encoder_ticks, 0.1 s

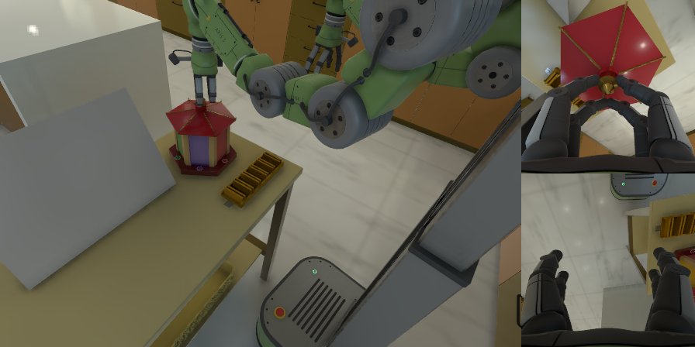R joints 10 -35 96 55 112 158 12, 433 -259 1064, 0 0 -100, 0 100 0, 126, tips 18 -74 147, 18 74 147, -18 74 147, -18 -74 147. L joints -10 18 46 48 56 -143 -148, 592 111 1021, 1 1 -100, 83 -56 0, 20, tips 19 17 146, 18 -19 146, -18 -5 142, -18 5 142. Torso joints 814. Base. Camera -18 605 1480, 43 -58 -69, -74 -67 10
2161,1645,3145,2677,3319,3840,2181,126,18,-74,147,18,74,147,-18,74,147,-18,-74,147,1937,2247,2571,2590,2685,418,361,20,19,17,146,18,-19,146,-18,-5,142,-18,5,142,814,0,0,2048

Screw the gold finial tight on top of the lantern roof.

2161,1648,3145,2675,3318,3840,2181,126,18,-74,147,18,74,147,-18,74,147,-18,-74,147,1937,2248,2566,2589,2686,420,355,5,18,-5,136,19,13,130,-18,12,133,-18,-12,132,814,0,0,2048
